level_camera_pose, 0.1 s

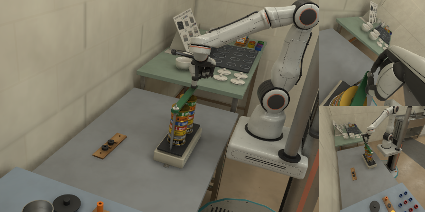R 234 669 1566, 4 100 9, 28 -9 96, 6, tips 24 46 155, 26 84 157, 9 62 94, -14 60 83, -31 58 76. Base. Camera 1688, 4 45 89, 100 -9 0
R559667641504600509528491596006t500500500i500500500m500500500r500500500l500500500 B500500500

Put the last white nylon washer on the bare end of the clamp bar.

R559668641504600509528491596000t500504498i501496498m500500499
